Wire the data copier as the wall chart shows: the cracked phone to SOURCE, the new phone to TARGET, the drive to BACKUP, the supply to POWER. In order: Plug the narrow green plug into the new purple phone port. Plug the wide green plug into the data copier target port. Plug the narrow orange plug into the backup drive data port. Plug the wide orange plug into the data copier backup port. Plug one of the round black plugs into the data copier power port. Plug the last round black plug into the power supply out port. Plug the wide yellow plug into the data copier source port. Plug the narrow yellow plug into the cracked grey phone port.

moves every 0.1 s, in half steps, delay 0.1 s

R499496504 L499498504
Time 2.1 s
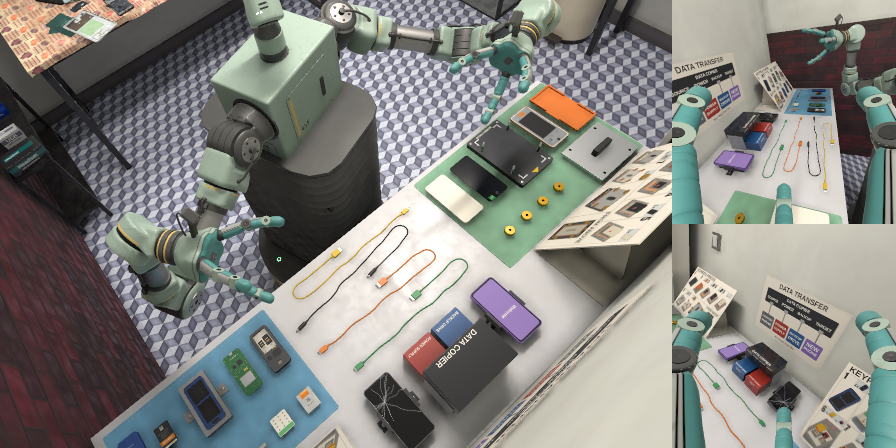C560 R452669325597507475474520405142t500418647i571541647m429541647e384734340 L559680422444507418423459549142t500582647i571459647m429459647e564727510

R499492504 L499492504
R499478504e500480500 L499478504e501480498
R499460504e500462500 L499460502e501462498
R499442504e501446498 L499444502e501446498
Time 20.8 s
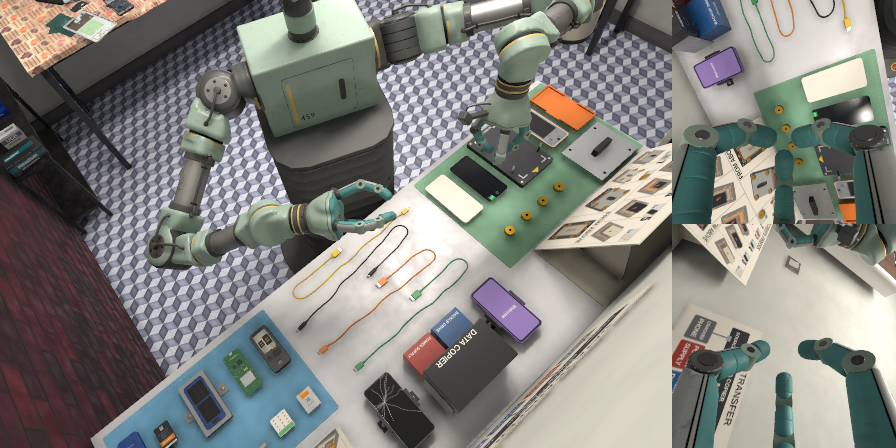C560 R506685359599488497488401496033t500476646i521512646m479512646e383720362 L563701397495597475425513564017t500516633i514492633m486492633e606661467

R532580558513490558500
R518576554508492555500
R509570546503496552500
R500564538499498549500
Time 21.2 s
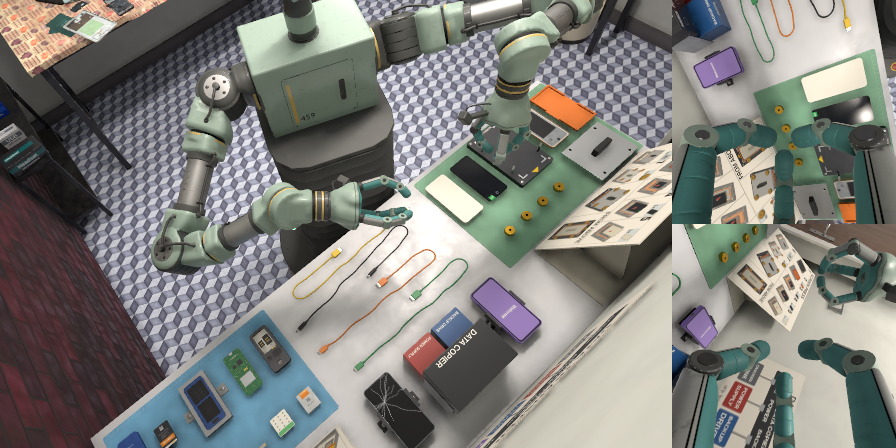C560 R513702370597523505524404486033t500476646i521512646m479512646e391712356 L563701397495597475425513564017t500516633i514492633m486492633e606661467

R492560531497500546500e534454479
R487554525495500542500e534460484
R483548520493502541500e533464485
R480542513491502537500
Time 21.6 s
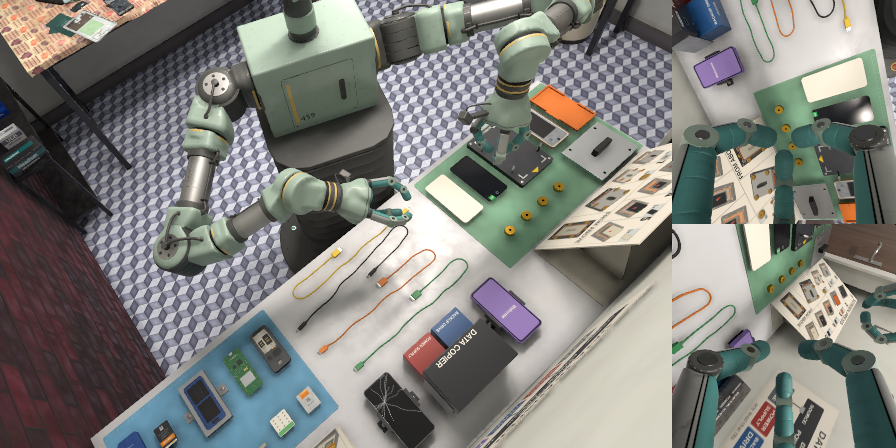C560 R512714376587550505550414487033t500476646i521512646m479512646e397704352 L563701397495597475425513564017t500516633i514492633m486492633e606661467

R477534509491502532500
R478530505492502528500
R479524503492504523500e520474494
R482520503492504521500e522480495
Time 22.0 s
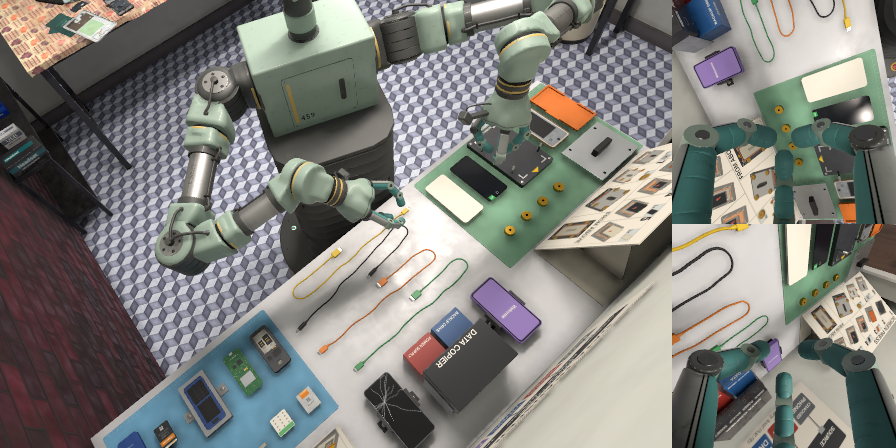C560 R509722377574567501567426491033t500476646i521512646m479512646e401697350 L563701397495597475425513564017t500516633i514492633m486492633e606661467

R483514501492502516500e518484497
R486510500493502515500e512484496
R488506500496502510500
R490502501497502505500
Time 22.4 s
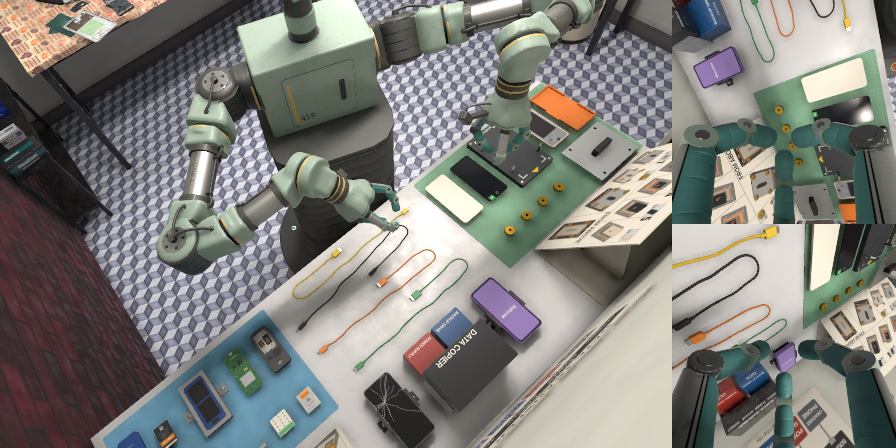C560 R506726377566575496575434493033t500476646i521512646m479512646e404693350 L563701397495597475425513564017t500516633i514492633m486492633e606661467

R494502501
R496500502499500502500
R497498501
hold
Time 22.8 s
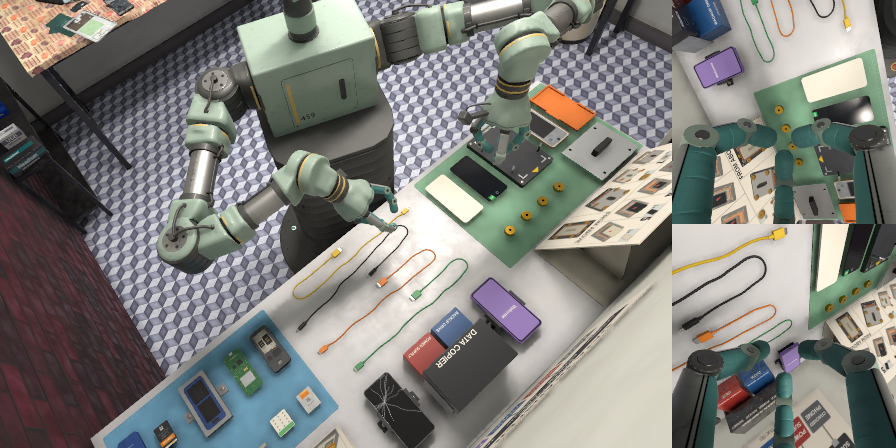C560 R505727377564576494576436493033t500476646i521512646m479512646e405692349 L563701397495597475425513564017t500516633i514492633m486492633e606661467

hold
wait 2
R496498500
hold
R494498501
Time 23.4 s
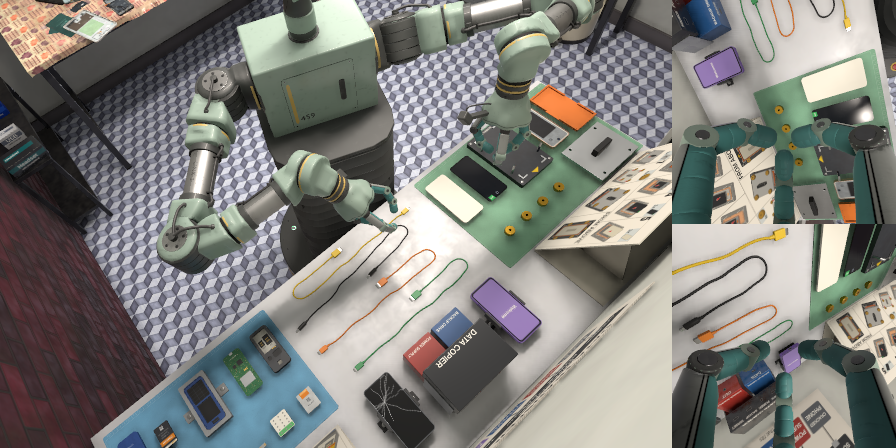C560 R505726377564577495576436493033t500476646i521512646m479512646e405692349 L563701397495597475425513564017t500516633i514492633m486492633e606661467

hold
hold
hold
L481500462508498498500t500499500i499500500m501501500
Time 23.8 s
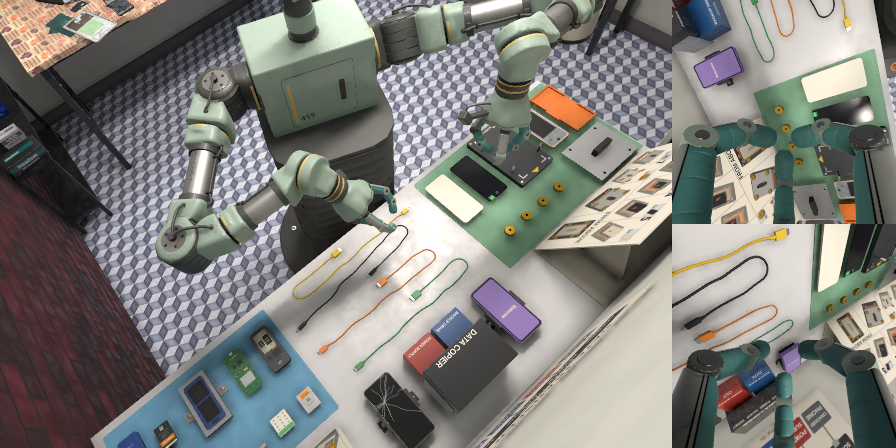C560 R504727377564577495576436493033t500476646i521512646m479512646e404692349 L563701397495597475425513564017t500516633i514492633m486492633e606661467

L467508425517498496500t500497499i496502498m504502498
L458530402519498496500t500499500i499500500m501500500
L459558408518498497500t500497498i496503497m504502497
L464578423514498497500t500500501i501500501m499500501
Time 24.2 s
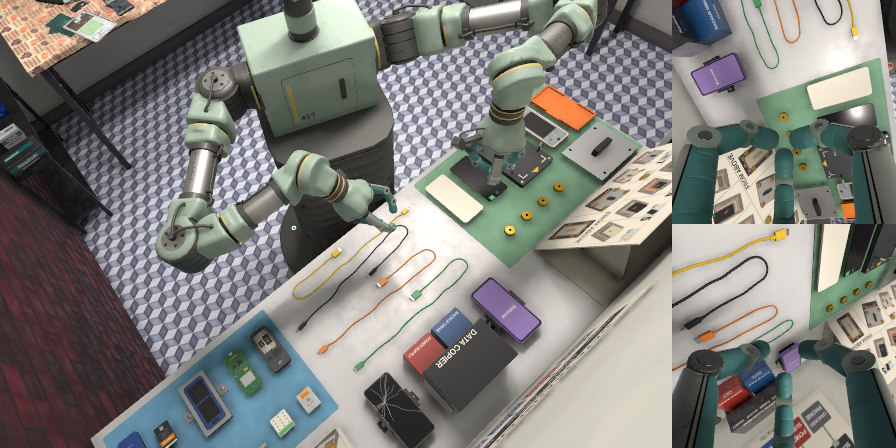C560 R504727376564577495576436493033t500476646i521512646m479512646e404692350 L558704385497599484424508564012t500514632i512493632m488493632e602656453

L469588433511498498500
R500496504 L471590437509500496500t500501501
L473592438508500498500
L474594443508500498500
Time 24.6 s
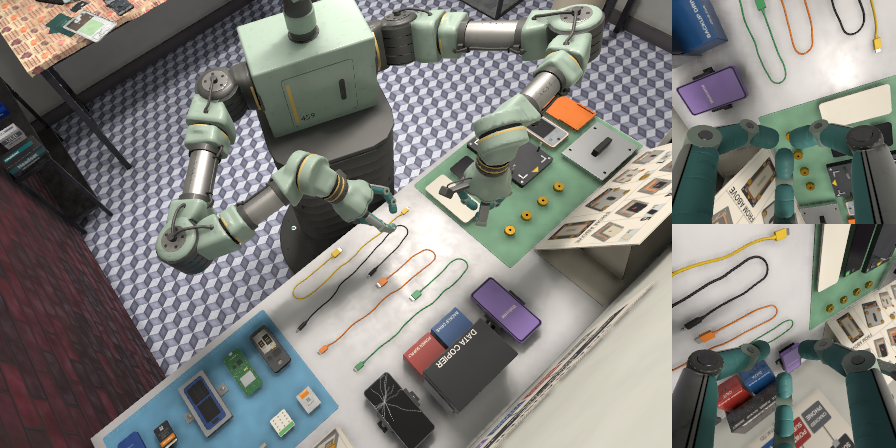C560 R504726377564577494577436493033t500476646i521512646m479512646e405692349 L553720372499600492424504564013t500514633i513493633m487493633e597660435

L479592451508500498500
L483588463506500499500
L487584473503500499500
L490584482503498499500
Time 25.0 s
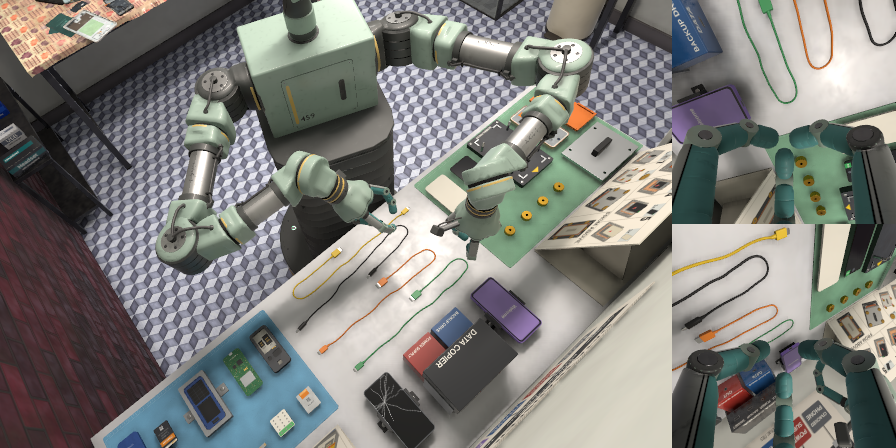C560 R504727376564577495576436493033t500476646i521512646m479512646e405692349 L549737363499600497424501564013t500514632i513493633m487493633e592668422

L492582486503500499500
L493576489503500499500
L495566490503500499500
L494542494
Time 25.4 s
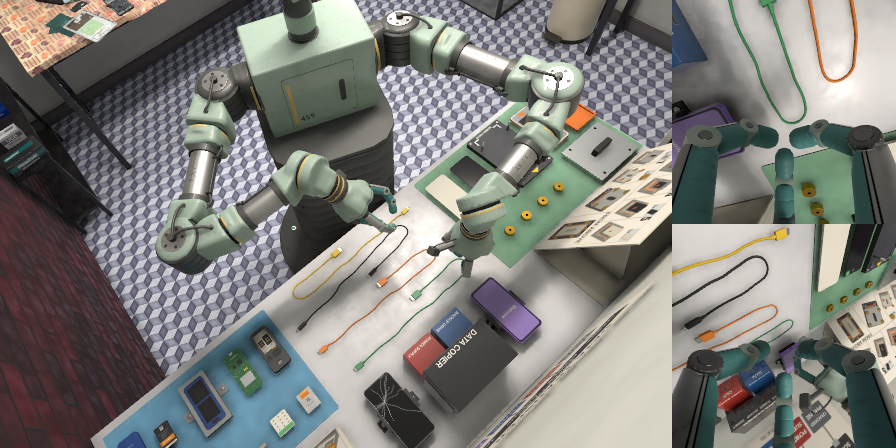C560 R504726377564577495576436493033t500476646i521512646m479512646e405692349 L548752360500600500423500564013t500514632i513493633m487493633e589677417

hold
hold
hold
hold
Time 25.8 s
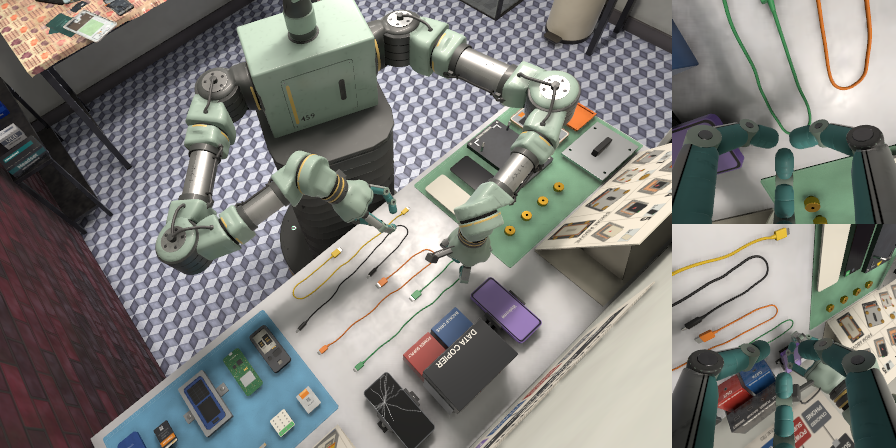C560 R504726376564577495576436493033t500476646i521512646m479512646e405692349 L548756360500600500423500564013t500514632i513493633m487493633e588681415

hold
hold
L498496499
R501498503
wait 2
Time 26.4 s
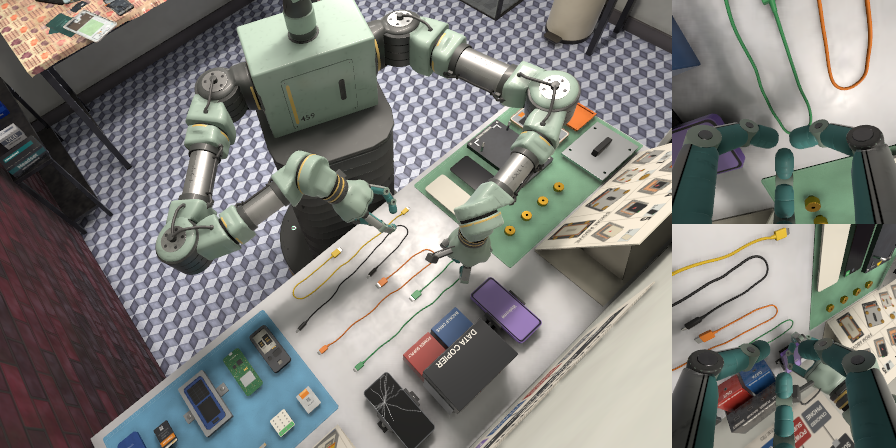C560 R504727377564577495576436493033t500476646i521512646m479512646e405692349 L548756359500600500423500564013t500514632i513493633m487493633e588681415

hold
L503518499
L508540495e494538494
L509552494e494548494
L505544496
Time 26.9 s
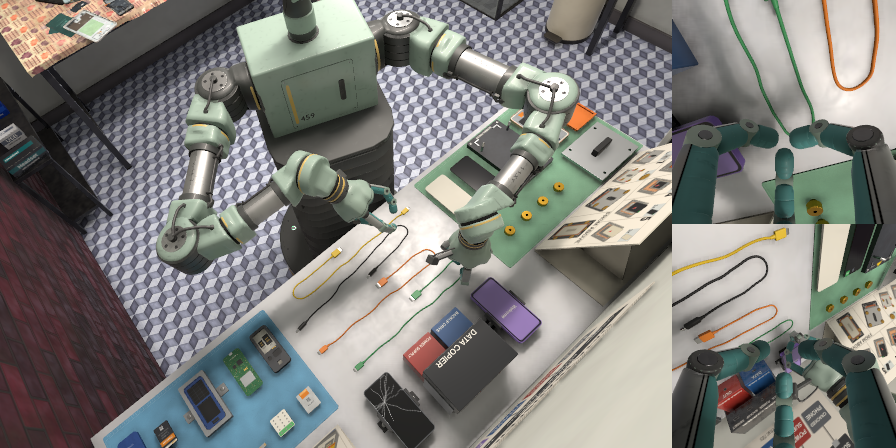C560 R504727377564577495576436493033t500476646i521512646m479512646e405692349 L548759359500600500423500564013t500514632i513493633m487493633e588683415

L503534499498500499500
L502526501
L499516502
hold
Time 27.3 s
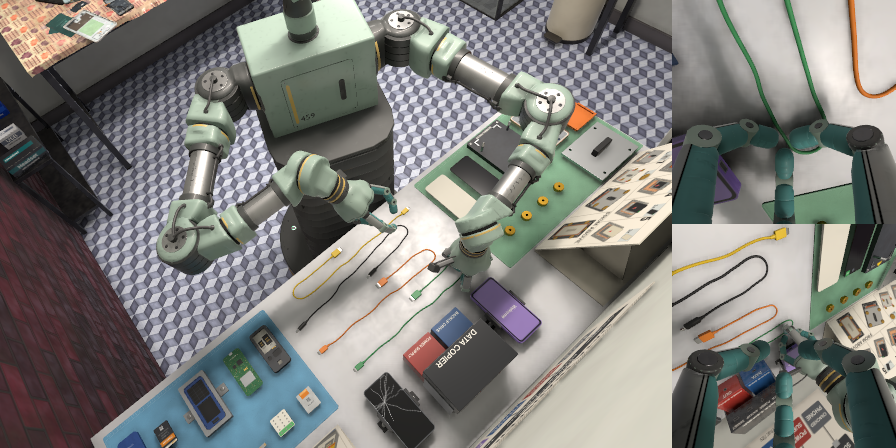C560 R504727377564577495576436493033t500476646i521512646m479512646e405692349 L549767358500600500423500564013t500514632i513493633m487493633e588689415

Lm500499500
Lt500496500i497502500m504501500
Lt500495500i496502500m504502500
hold
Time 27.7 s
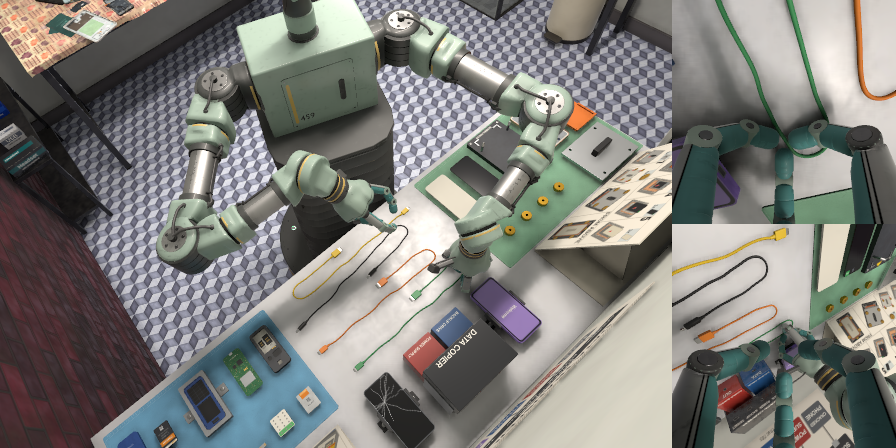C560 R504727377564577495576436493033t500476646i521512646m479512646e405692349 L549767358500600500423500564010t500512632i511494632m489493632e587689415

Lt500496500i496502500m504502500
Lt500496501i496502501m504502501
hold
Lt500495500i496503500m504503500
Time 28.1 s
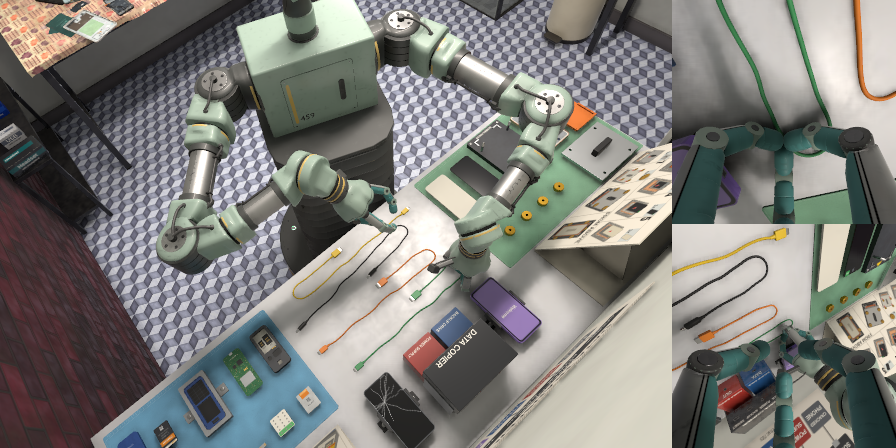C560 R504727377564577495576436493033t500476646i521512646m479512646e405692349 L549767358500600499423501564002t500508633i508495633m492495633e587689415

Lt500499499i498501499m502501499
Lt500496497i495503496m505503496
Lt500493495i491505493m509505493
Lt500492494i489506492m511506492
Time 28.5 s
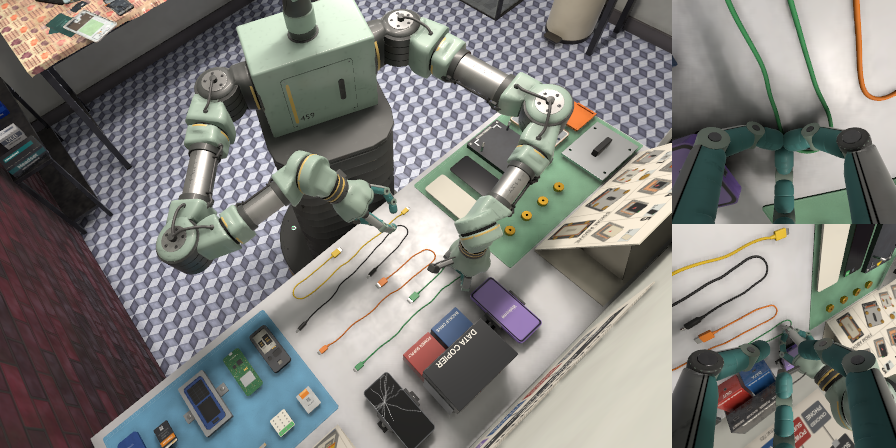C560 R504727377564577495576436493033t500476646i521512646m479512646e405692349 L549767358500600499423501564001t500507633i508496633m492496633e587689415

Lt500492495m510506493
L500502504
Li490506493
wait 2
L500496504t500490493i486508489m513508489
L500490504t500489492i485509488m515509488
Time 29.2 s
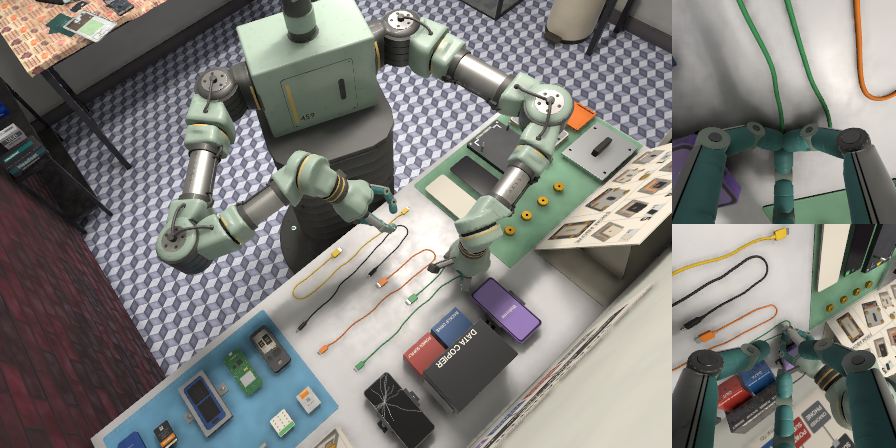C560 R504727377564577495576436493033t500476646i521512646m479512646e405692349 L549767358500600499423501564000t500507633i508496633m493495633e587689415

L500478504497502501500
L499464502493504503500
L498448503491506506500i485509487
L498436503490508505500
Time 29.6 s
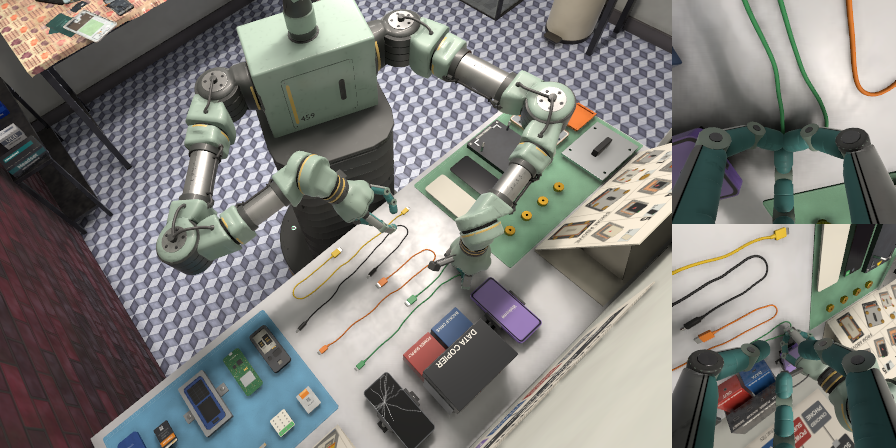C560 R504727376564577495576436493033t500476646i521512646m479512646e405692349 L549764358500600498424501565000t500507633i507496634m493496634e588688416

L498424503489508507500
L499412502486510508500
L500398504487510509500
L498386506486510508500
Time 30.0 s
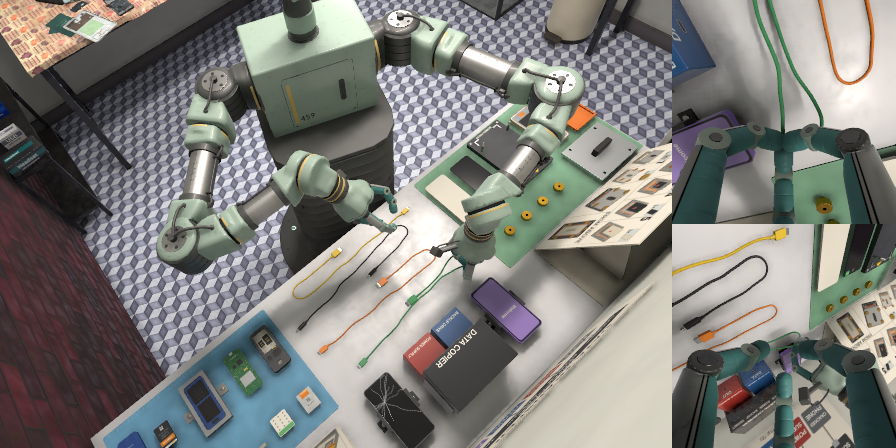C560 R504727377564577495576436493033t500476646i521512646m479512646e405692349 L549752358495599491427503568000t500507633i507496634m493496634e592682420

L496378510487510509500
L494374510486510508500
L493372515486510508500
L491372518487508506500
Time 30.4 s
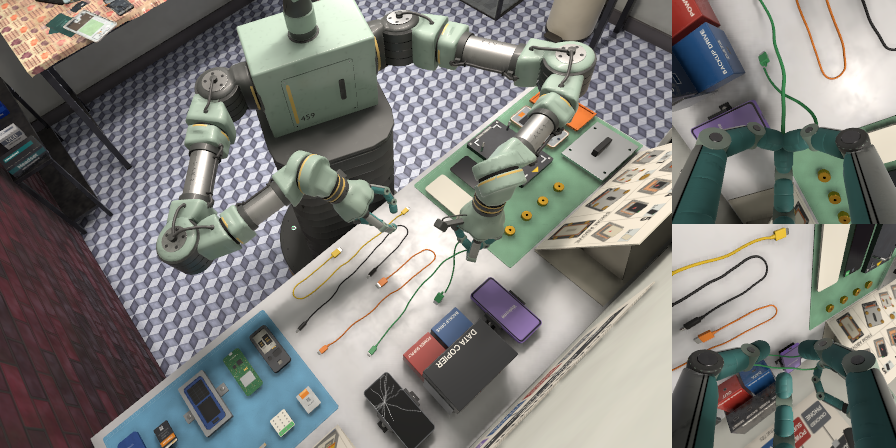C560 R504727377564577495576436493033t500476646i521512646m479512646e405692349 L549731359489598483432505573000t500507633i507496634m493496634e596672427

L488372526489510507500m514509487
L483372530489510507500
L483374534487510506500
L480378539488510504500
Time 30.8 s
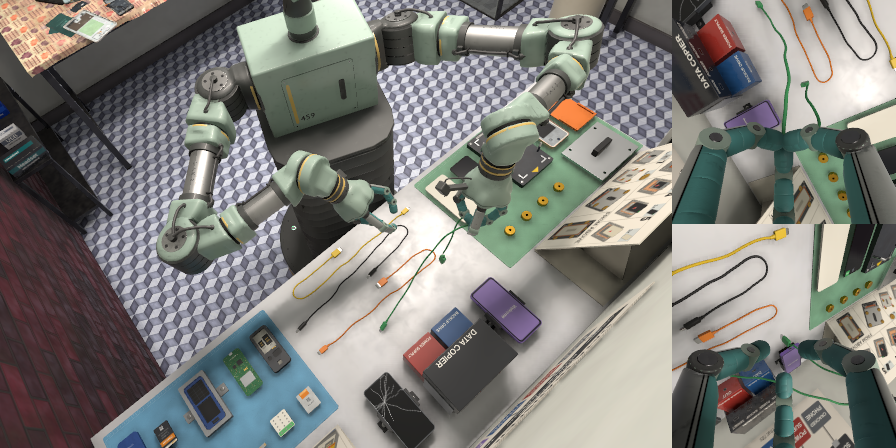C560 R504727377564577495576436493033t500476646i521512646m479512646e405692349 L547709363484596476436509576000t500507633i507496634m493496634e597662434

L479382541488510504500
L477388544488510504500
L478398543488510504500
L479408541488510504500
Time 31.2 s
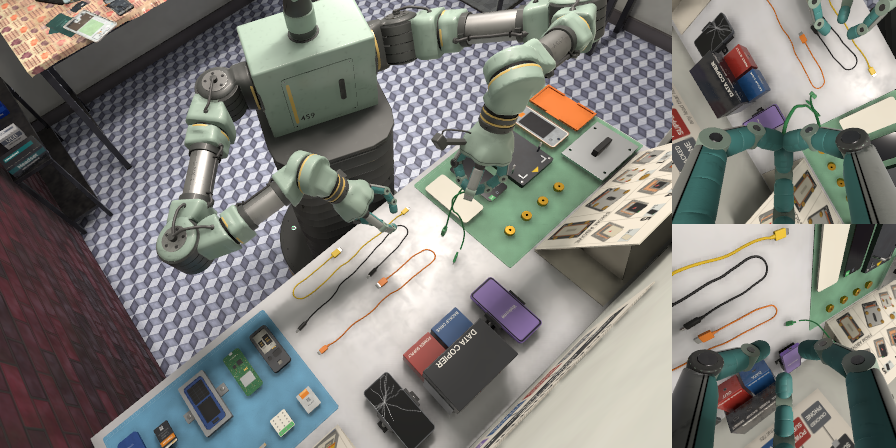C560 R504727377564577495576436493033t500476646i521512646m479512646e405692349 L544687369480593469440513579000t500507633i507496634m493496634e597652441

R497496501 L482422536488508504500
L484432533488508504500
R497494501 L486446526491508504500
L488456523491508504500
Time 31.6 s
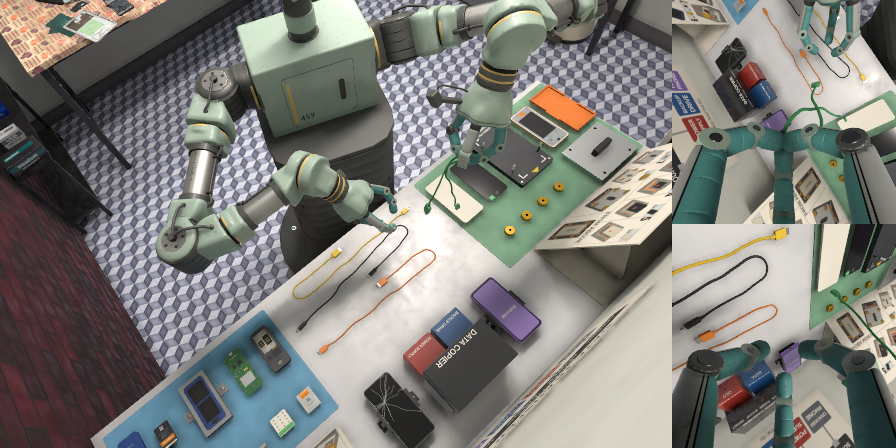C560 R504726376564577495576436493033t500476646i521512646m479512646e405692349 L540673376476590463444518581000t500507633i507496634m493496634e597647446

L490470515492508502500
L493478512492506502500
hold
hold
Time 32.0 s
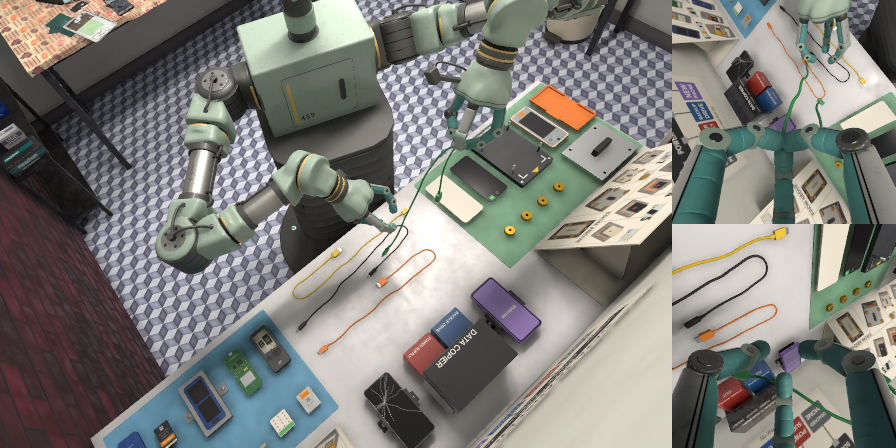C560 R504726376564577495576436493033t500476646i521512646m479512646e405692349 L539667379472587460448522582000t500507633i507496634m493496634e597646449

hold
hold
hold
hold
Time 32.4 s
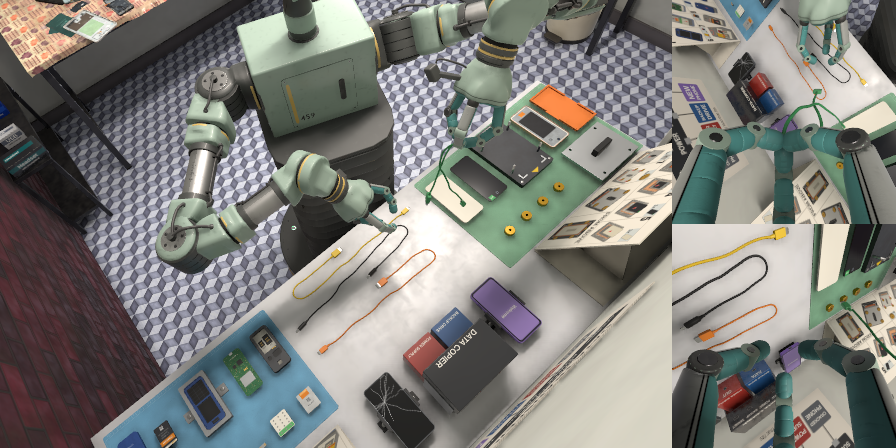C560 R504726376564577495576436493033t500476646i521512646m479512646e405691349 L539666379472587459448522582000t500507633i507496634m493496634e598646450

L496498502
hold
hold
hold
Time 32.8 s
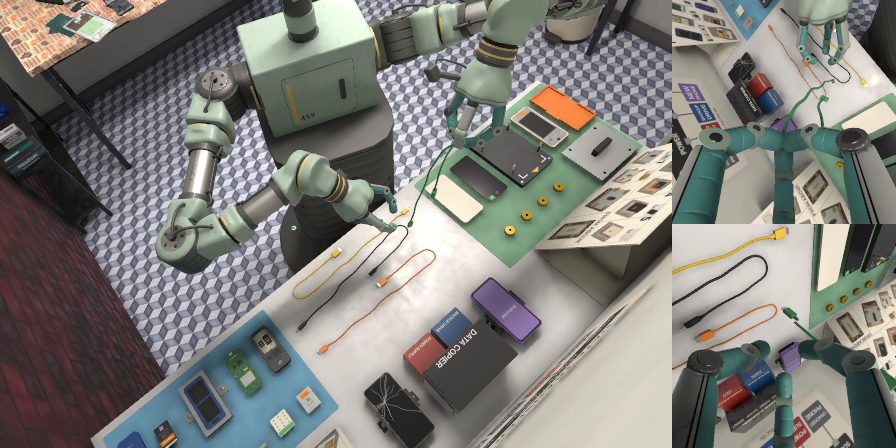C560 R504726376564577495576436493033t500476646i521512646m479512646e405691349 L539666379472587459448522582000t500507633i507496634m493496634e598646450

hold
hold
hold
hold
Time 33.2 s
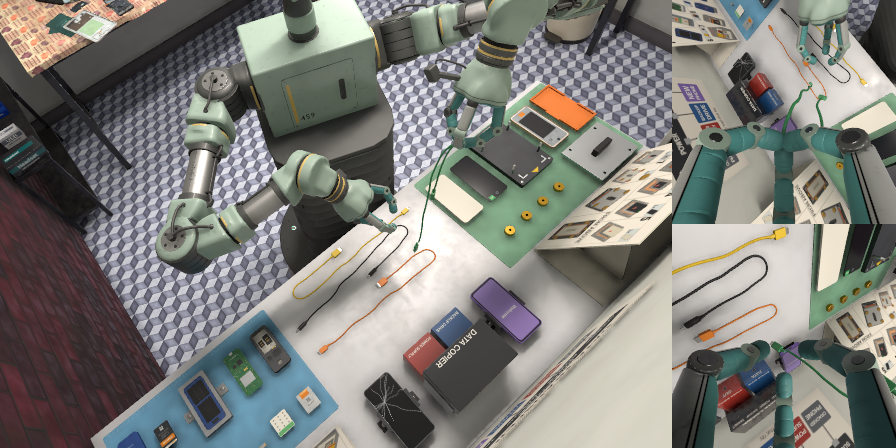C560 R504726376564577495576436493033t500476646i521512646m479512646e405691349 L539666379472587459448522582000t500507633i507496634m493496634e598646449

hold
hold
hold
hold
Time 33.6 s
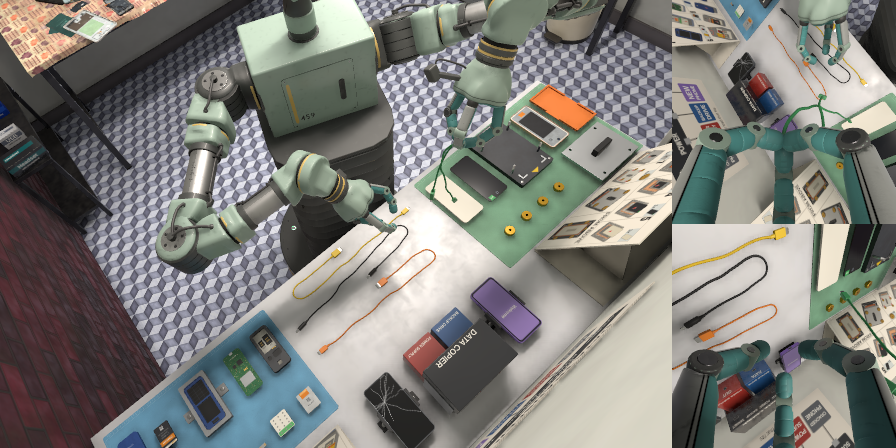C560 R504726376564577495576436493033t500476646i521512646m479512646e405691349 L539666379472587459448522582000t500507633i507496634m493496634e598646449

hold
hold
hold
hold
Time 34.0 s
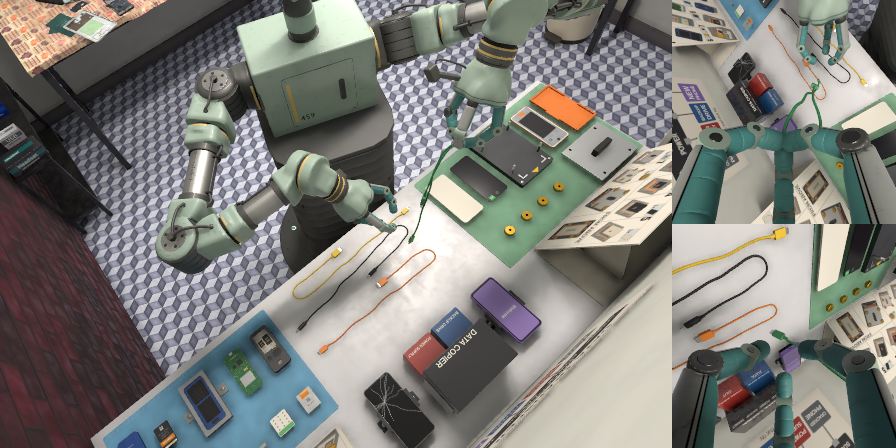C560 R504726376564577495576436493033t500476646i521512646m479512646e405691349 L539666379472587459448522582000t500507633i507496634m493496634e598646449

hold
hold
hold
hold
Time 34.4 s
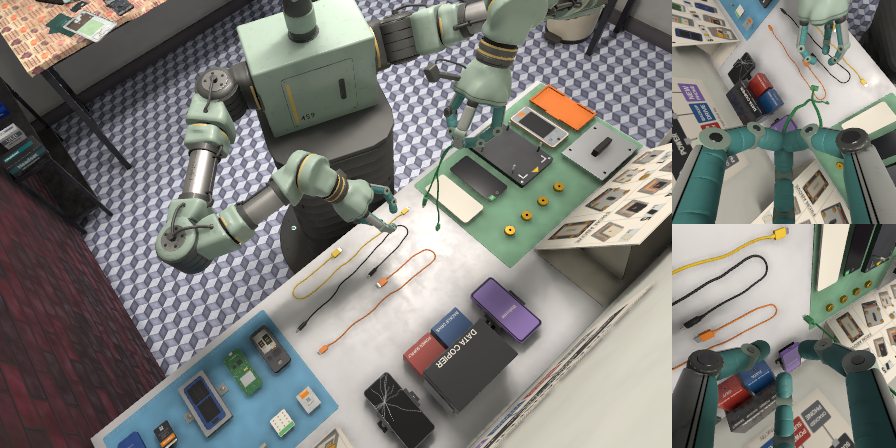C560 R504726376564577495576436493033t500476646i521512646m479512646e405691349 L539666379472587459448522582000t500507633i507496634m493496634e598646450

hold
hold
hold
hold
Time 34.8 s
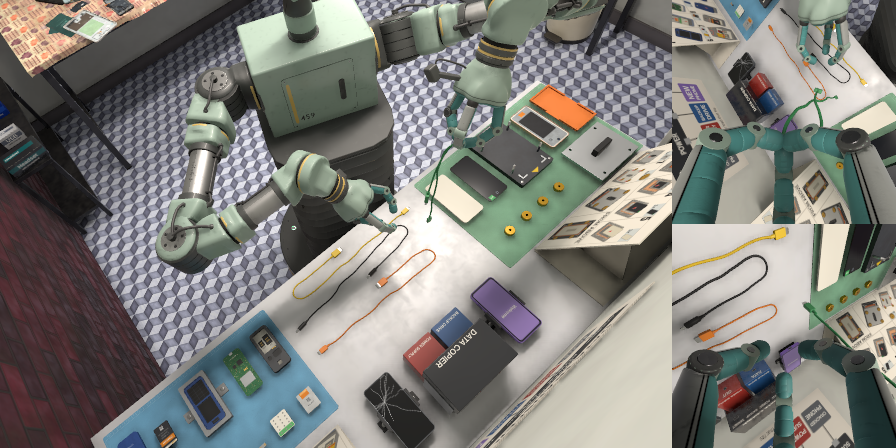C560 R504726376564577495576436493033t500476646i521512646m479512646e405691349 L539666379472587459448522582000t500507633i507496634m493496634e598646450

hold
hold
hold
hold
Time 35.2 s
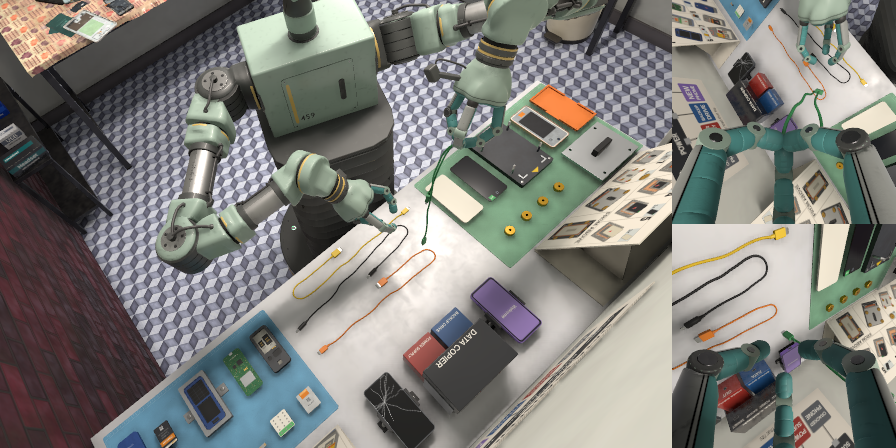C560 R504726376564577495576436493033t500476646i521512646m479512646e405691349 L539666379472587459448522582000t500507633i507496634m493496634e598646450

hold
hold
hold
hold
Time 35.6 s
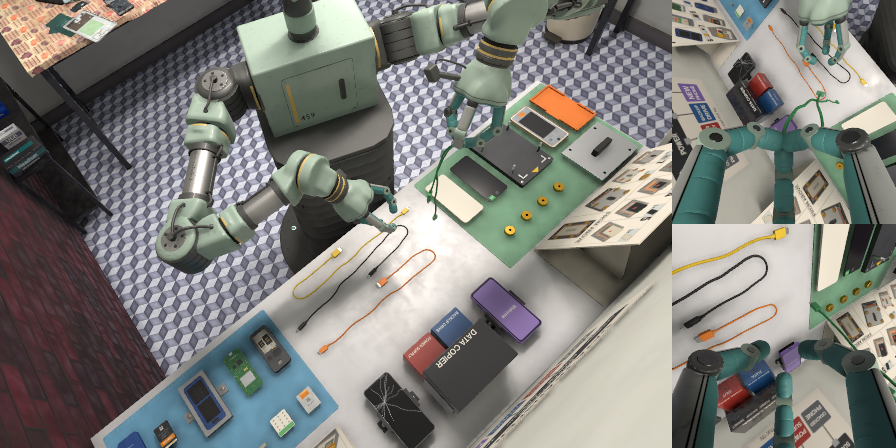C560 R504726376564577495576436493033t500476646i521512646m479512646e405691349 L539666379472587459448522582000t500507633i507496634m493496634e598646450

hold
hold
hold
hold
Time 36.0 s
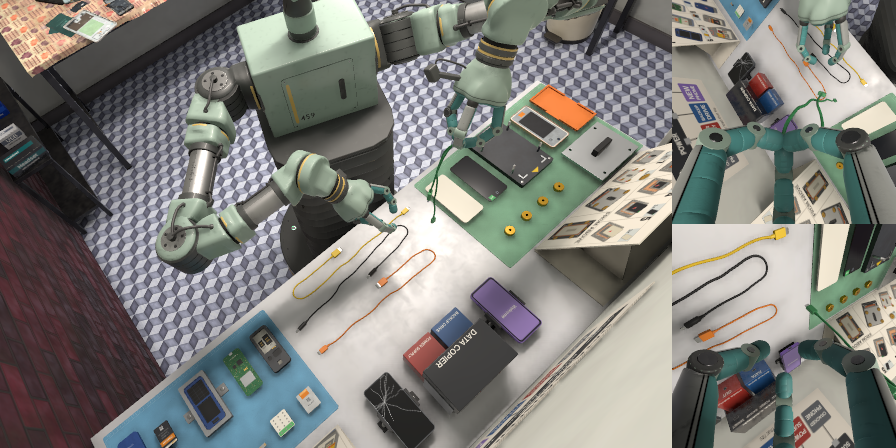C560 R504726376564577495576436493033t500476646i521512646m479512646e405691349 L539666379472587459448522582000t500507633i507496634m493496634e598646450

hold
hold
hold
hold
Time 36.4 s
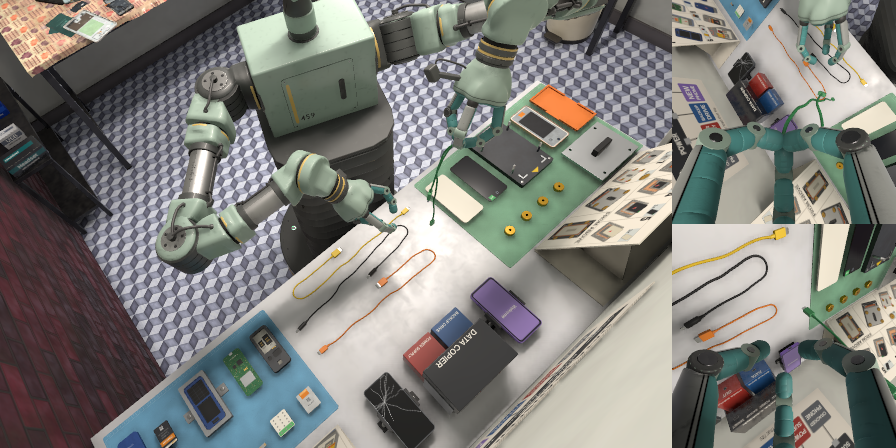C560 R504726376564577495576436493033t500476646i521512646m479512646e405691349 L539666379472587459448522582000t500507633i507496634m493496634e598646450

hold
hold
hold
hold
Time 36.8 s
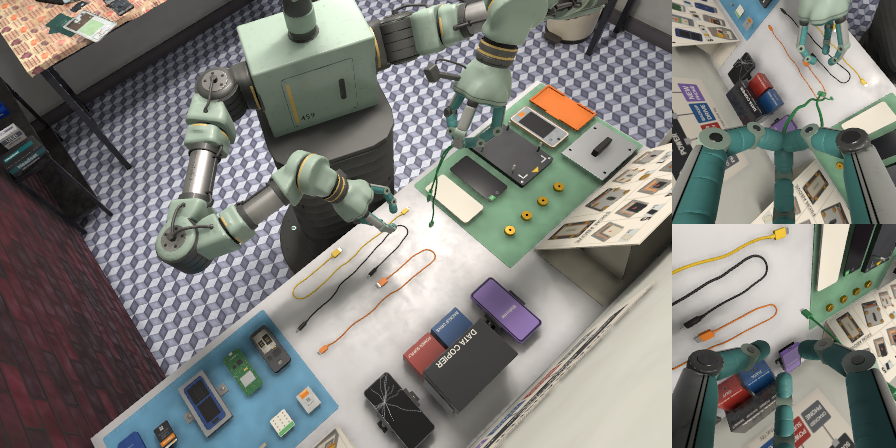C560 R504726376564577495576436493033t500476646i521512646m479512646e405691349 L539666379472587459448522582000t500507633i507496634m493496634e598646450

hold
hold
hold
hold
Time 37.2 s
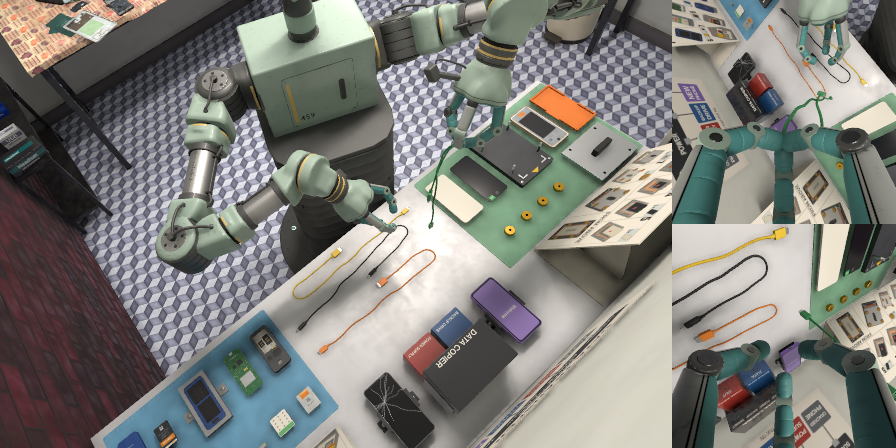C560 R504726376564577495576436493033t500476646i521512646m479512646e405691349 L539666379472587459448522582000t500507633i507496634m493496634e598646450

hold
hold
hold
hold
hold
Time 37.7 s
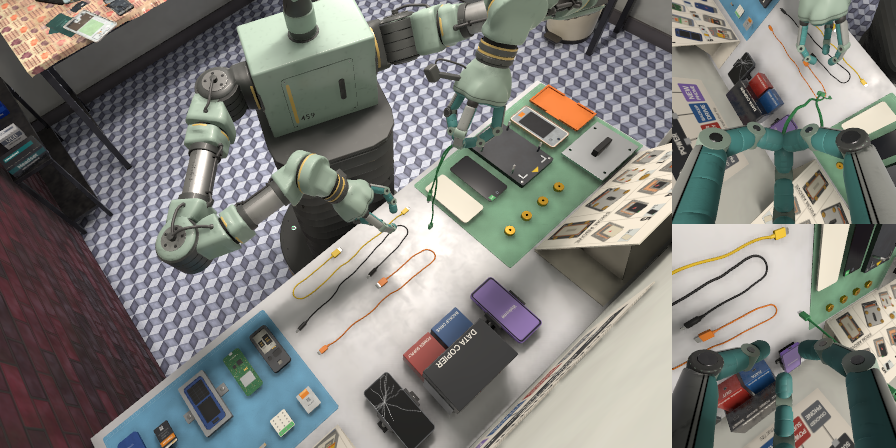C560 R504726376564577495576436493033t500476646i521512646m479512646e405691349 L539666379472587459448522582000t500507633i507496634m493496634e598646450

hold
hold
hold
R511506512498516499500
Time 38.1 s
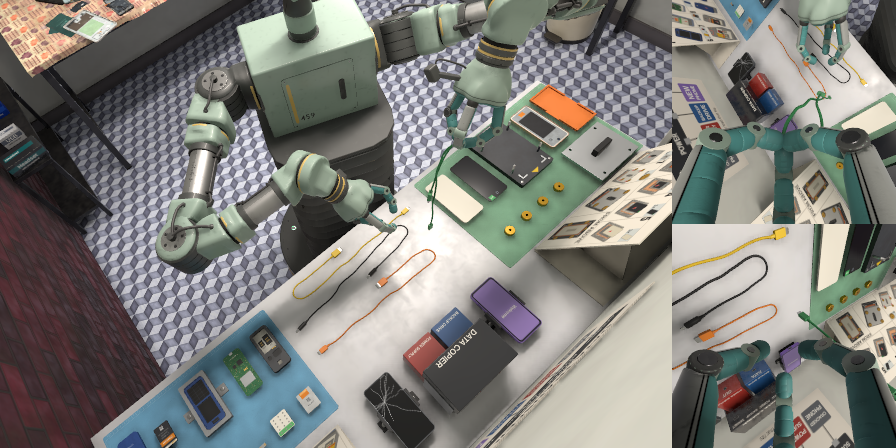C560 R504726376564577495576436493033t500476646i521512646m479512646e405691349 L539666379472587459448522582000t500507633i507496634m493496634e598646450

R524514522498532499500
R536520530498544496500
R537518531498546496500
R537518531499548497500
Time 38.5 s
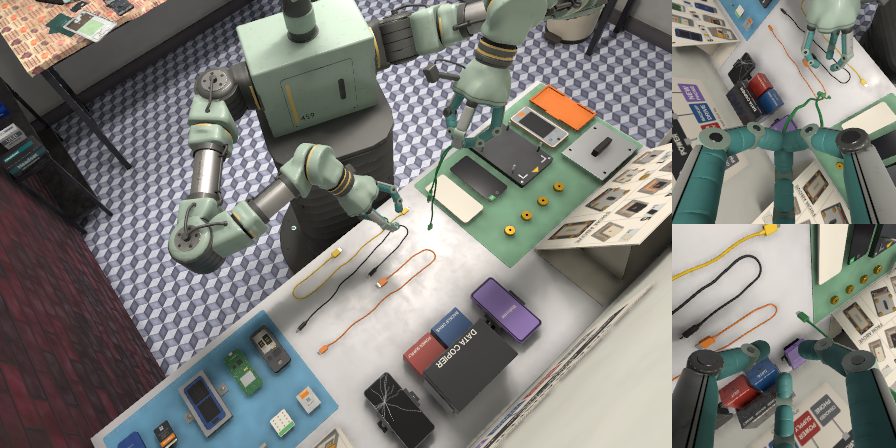C560 R508728379563576484574435482033t500476646i521512646m479512646e414691349 L538666379472587459448522582000t500507633i507496634m493496634e597646449

R537518531498548499500
R538520529498548499500
R538520529499548497500
R536520530499548497500
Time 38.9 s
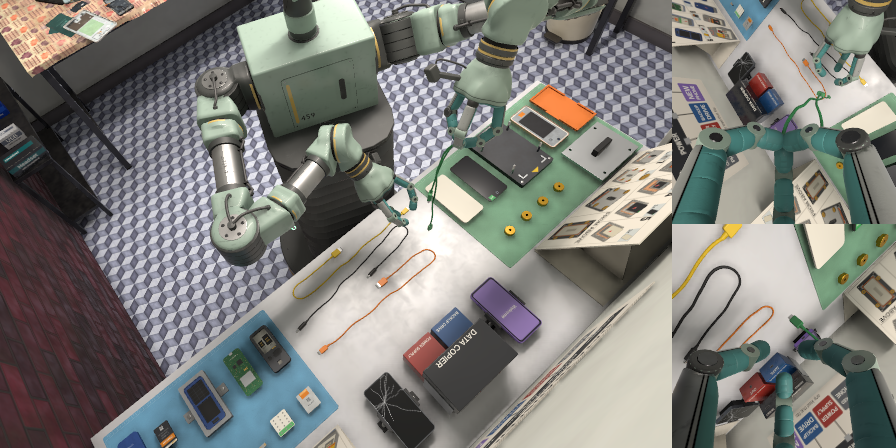C560 R515732383556575466565434463033t500476646i521512646m479512646e436686351 L539666379472587459448522582000t500507633i507496634m493496634e597646449

R536518525499548497500
R539522517499542497500e597478545
R540524504499536497500e574498540 Le500506493
R536524488500524500500e538522519
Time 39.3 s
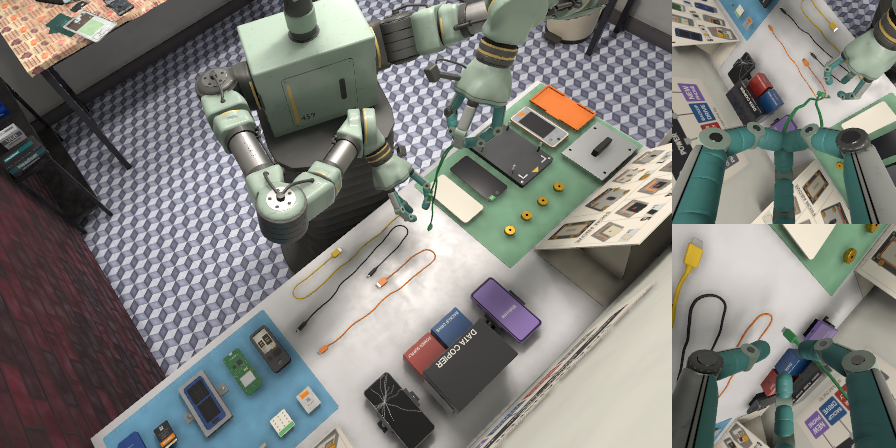C560 R522736387545574451551433446033t500476646i521512646m479512646e457679359 L539666379472587459448522582000t500507633i507496634m493496634e597646449

R530522474500512500500
R524512470
R517508473
R510502485
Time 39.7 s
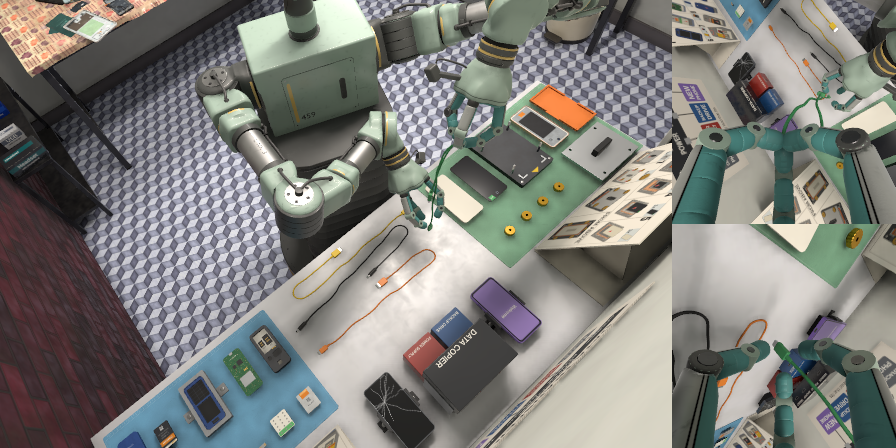C560 R528741383540574446545433441033t500476646i521512646m479512646e462683362 L539666379472587459448522582000t500507633i507496634m493496634e598646449

hold
R500496500
hold
hold
